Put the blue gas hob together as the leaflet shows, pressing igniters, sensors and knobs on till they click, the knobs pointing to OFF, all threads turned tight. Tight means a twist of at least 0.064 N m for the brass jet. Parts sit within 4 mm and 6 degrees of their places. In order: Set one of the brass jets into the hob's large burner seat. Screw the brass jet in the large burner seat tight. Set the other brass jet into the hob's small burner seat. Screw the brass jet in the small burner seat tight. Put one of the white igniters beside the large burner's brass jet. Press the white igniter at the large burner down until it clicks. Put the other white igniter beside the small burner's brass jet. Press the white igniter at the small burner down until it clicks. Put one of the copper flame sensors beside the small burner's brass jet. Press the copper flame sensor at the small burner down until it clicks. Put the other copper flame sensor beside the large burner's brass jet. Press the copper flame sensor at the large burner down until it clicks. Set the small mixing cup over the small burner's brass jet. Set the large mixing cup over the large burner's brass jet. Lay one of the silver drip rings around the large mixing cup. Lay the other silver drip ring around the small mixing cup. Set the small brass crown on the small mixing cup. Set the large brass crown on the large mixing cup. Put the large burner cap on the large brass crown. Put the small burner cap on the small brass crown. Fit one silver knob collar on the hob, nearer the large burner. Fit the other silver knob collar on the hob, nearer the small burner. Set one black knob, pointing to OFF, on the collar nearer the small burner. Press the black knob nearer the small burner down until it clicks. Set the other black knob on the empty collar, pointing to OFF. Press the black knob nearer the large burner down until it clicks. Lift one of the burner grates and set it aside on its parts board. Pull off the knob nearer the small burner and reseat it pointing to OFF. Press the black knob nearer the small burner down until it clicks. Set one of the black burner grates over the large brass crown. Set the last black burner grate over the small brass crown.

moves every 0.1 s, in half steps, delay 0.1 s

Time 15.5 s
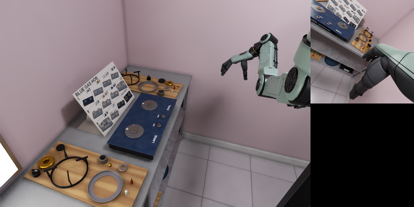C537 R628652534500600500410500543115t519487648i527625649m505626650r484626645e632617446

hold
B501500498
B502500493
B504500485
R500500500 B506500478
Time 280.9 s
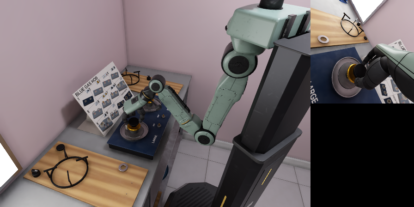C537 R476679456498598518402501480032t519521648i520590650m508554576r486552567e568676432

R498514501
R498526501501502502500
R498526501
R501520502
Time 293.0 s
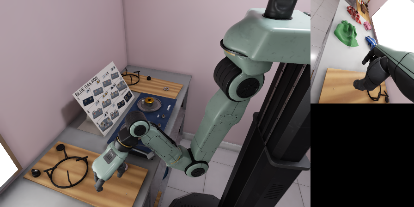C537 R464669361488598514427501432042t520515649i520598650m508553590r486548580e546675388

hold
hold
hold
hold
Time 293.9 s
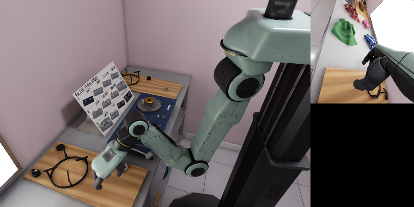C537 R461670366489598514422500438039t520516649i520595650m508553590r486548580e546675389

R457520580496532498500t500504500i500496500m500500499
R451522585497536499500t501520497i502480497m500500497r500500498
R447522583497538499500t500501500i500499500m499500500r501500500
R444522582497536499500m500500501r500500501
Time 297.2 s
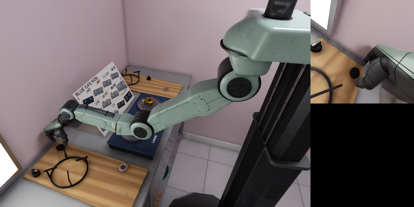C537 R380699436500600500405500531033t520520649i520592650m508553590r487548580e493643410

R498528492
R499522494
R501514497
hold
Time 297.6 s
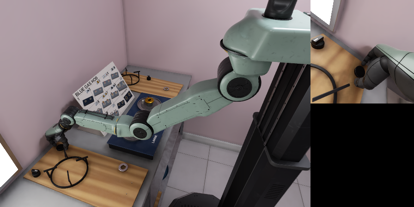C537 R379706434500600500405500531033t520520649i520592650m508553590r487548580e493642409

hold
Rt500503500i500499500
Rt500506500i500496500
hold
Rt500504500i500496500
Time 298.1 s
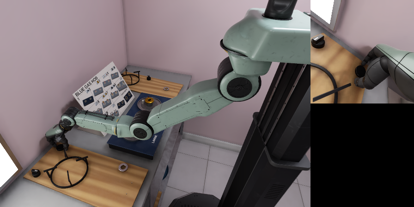C537 R379706434500600500405500531028t520524649i520590650m508553590r487548580e493643409

Rt500503500i500496500
Rt500503500
Rt500503500i500496500
Rt499500500i500496500
Rt500502500i500498500
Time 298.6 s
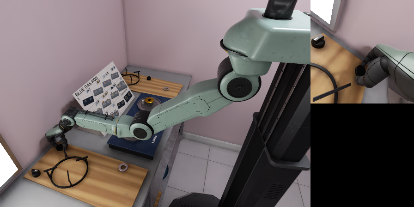C537 R379706434500600500405500531023t520528649i520586650m508553590r487548580e493643409

Rt500509498i501492498m500500497r500500498
Rt501516497i502486497m500499496r500500496
Rt501518496i502484496
Ri502483496m500500496r500500496
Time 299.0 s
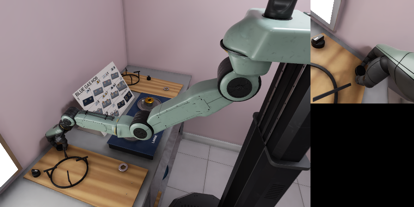C537 R379706434500600500405500531020t520529648i520585650m508552587r487548577e493643409

Rt501517496m500500496r500500497
Rm500500496r500500497
Rm500500496r500501497
hold
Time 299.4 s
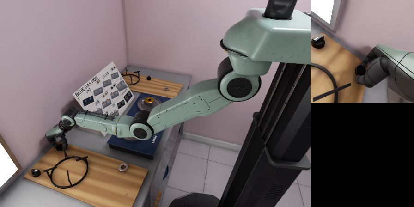C537 R379706434500600500405500531020t520530648i520585649m508552582r487548573e493643409

R500496500m500500496r500501497
R500474500
R500448500m500501497r500501497
R500420500
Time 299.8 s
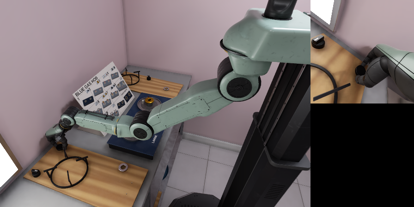C537 R379702434500600500405500531020t520530648i520585649m508552578r487550570e493643409

R503404501
R522404505m500501499r500502499
R545416513
R571446521
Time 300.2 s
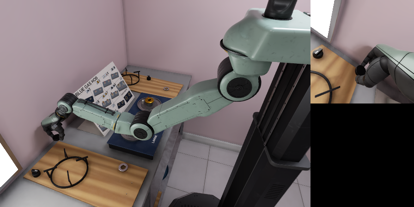C537 R383683435499600500405499531020t520530648i520585649m508554576r487551568e496645410

R588474526499502498500
R596494528
R599498529499502498500
R599500534499504498500
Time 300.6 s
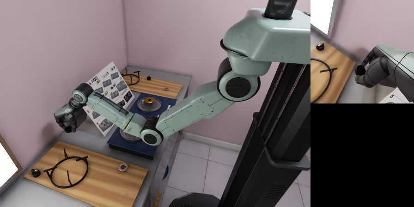C537 R399677440499600500405499532021t520530648i520585649m508554576r487552567e506654411

R599502536498504497500
R598502539500506496500
R596500543501508497500
R593500547499510498500
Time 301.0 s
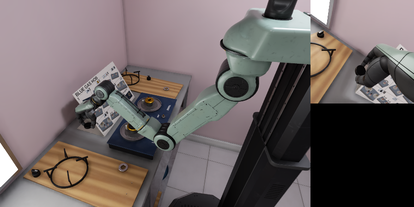C537 R424677448499600500407499536021t520530648i520585649m508554576r487552567e523665412

R593502549499510498500
R591502555501510497500
R589500559501510497500
R586500562499512498500
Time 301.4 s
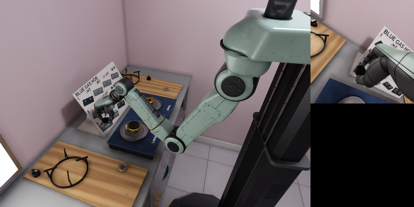C537 R444677460499600500410499543021t520530648i520585649m508554576r487552567e535669413

R585502563499516498500
R581500566499516498500
R577500570501516497500
R575500574501516497500
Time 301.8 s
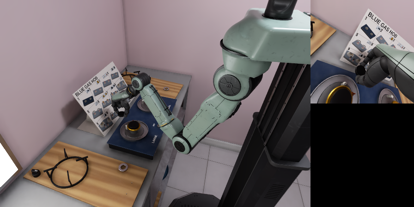C537 R461677472499600499414500552021t520530648i520585649m508554576r487552567e541671415

R573500575502516499500
R571500576502516499500
R568500578499514498500
R563500581499514498500
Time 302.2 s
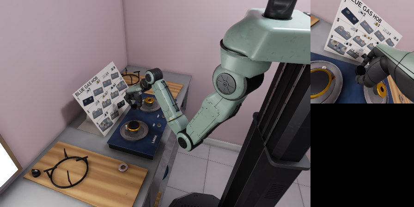C537 R477677489500600500421500562021t520530648i520585649m508554576r487552567e546671419

R559500583502516499500
R558500582502514499500
R556498578502514499500
R544498562502512499500
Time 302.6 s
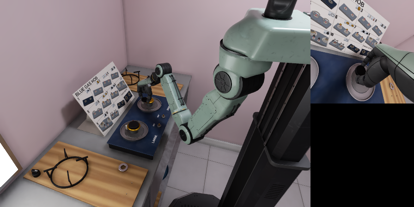C537 R493677510500600499429501571021t520530648i520585649m508554576r487552567e549668430

R529498541502508499500
R514500520
hold
R500498500
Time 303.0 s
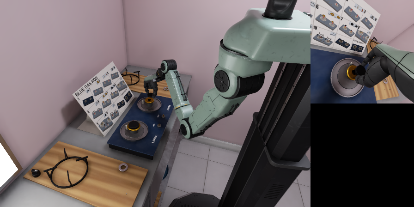C537 R498678518500600499433501574021t520530648i520585649m508554576r487552567e550667432

hold
hold
hold
R493510492
R488522488503500501500
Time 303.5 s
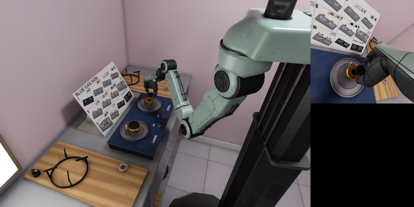C537 R498678517500600500433500574021t520530648i520585649m508554576r487552567e550667432

R489524490
R493518492
R497516495
R499516498
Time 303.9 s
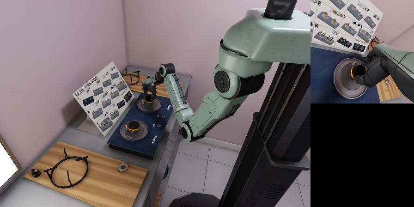C537 R496682516500600501433499574021t520530648i520585649m508554576r487552567e551669429

hold
hold
R500504500
hold
R500500500
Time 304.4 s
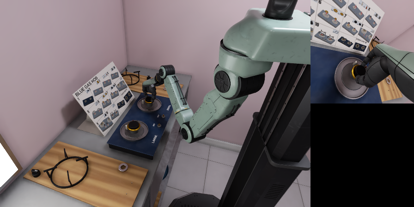C537 R496684515500600501433500574021t520530648i520585649m508554576r487552567e551669428

hold
hold
hold
R500500500
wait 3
Rt502516496i502484497
R500502500t501508499i501492499
R500504500500502500500t500499500i500500499
Ri500501500
R499504498500500500500t500499500
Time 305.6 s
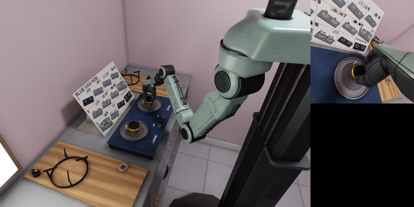C537 R496684515500600501434499575023t520529649i520586649m508554576r487552567e551669428

Rt500499500i500501500
Rt500498500i500501500
R502494499t500495500i500504500
R502484499t500494500i500504500
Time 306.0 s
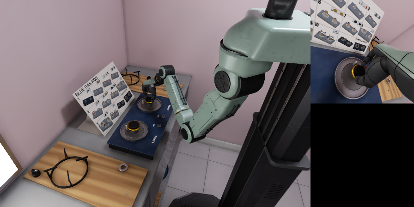C537 R496683515500600501433500575025t519527648i519588650m508554576r487552567e551669428

R500478500m500499502r500499502
R500482500i500501500m500499507r500498506
R500490500i500499500
Rm500500507r500499506
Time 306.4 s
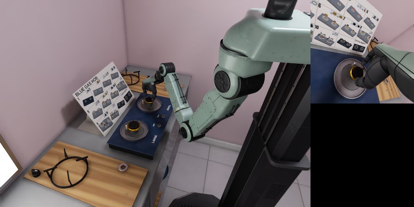C537 R496680515500600501433499575030t519523648i519591650m508553581r487550572e550668429

Rm500500507r500499506
Rm500499506r500499505
Rr500499504
hold
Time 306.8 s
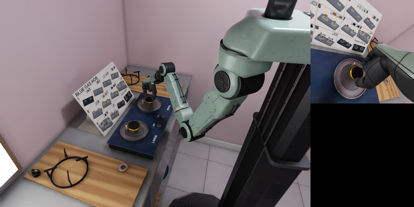C537 R496680515500600501433499575030t519522648i519590650m508552589r487549579e550668429

R500498500m500500501
hold
hold
R501500502
hold
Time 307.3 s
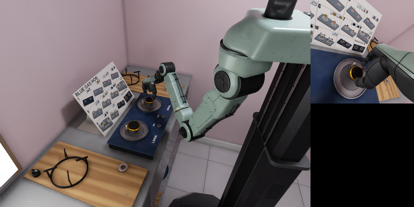C537 R496679515500600501433499575030t519522648i519590650m508552589r487549579e550668430

R500500500
Rt500498501i500502501
Rt500491502i500511502
Rt500479502i500523502
Rt500471499i500529498
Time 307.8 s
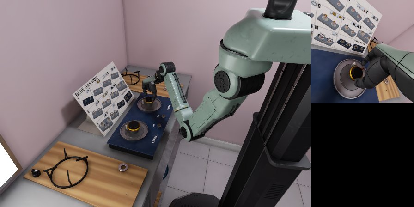C537 R496679515500600501433499575045t519513650i519602652m508552589r487549579e550668430

Rt500474497i500523496
hold
hold
hold
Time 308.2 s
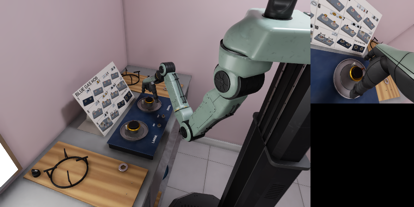C537 R496679515500600501433499575080t519488648i519622649m508552589r487549579e550668430

hold
R495500475t500503501i500496501
R487500447t500507501i500492501
R480500424t500510501i500490500
R475500408500502500500t500511500i500494499
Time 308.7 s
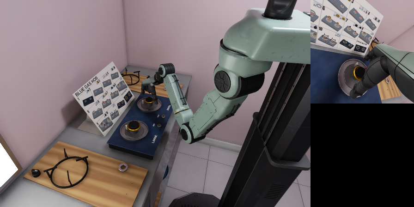C537 R494679508500600501433499575071t519492649i519613652m508552589r487549579e551671423

R474500399t500510500
R474500399t500510500i500497499
R475500401t500510500i500493500
R474502399t500510496i500491496
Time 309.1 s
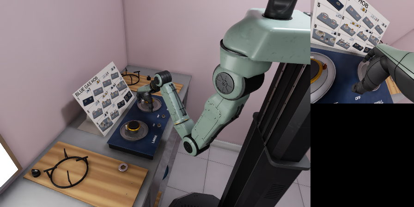C537 R489679485500600502434499575056t519505649i519608650m508552589r487549579e554675409

R474502399497498499500t501511489i501489490
R474500399497496499500t502510485i501493489
R473500400498494501500i500496492
R473502400498494501500i501497493
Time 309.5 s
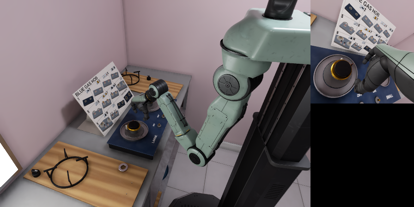C537 R483679463500600501433499574035t521519636i520595640m508552589r487549579e558677398

R474502399497492499500t500501497
R474500399497492499500t499500500
R473500400498492501500
R475502401498490501500t500499501
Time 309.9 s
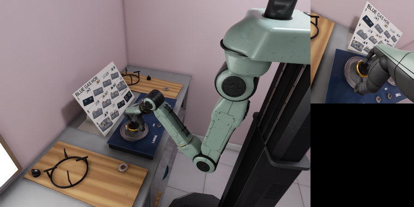C537 R478679443500600501430499571032t521521632i521592634m508552589r487549579e562677394

R475502401498488501500
R473504400498488501500
R473520404498488501500
R477540416498490501500
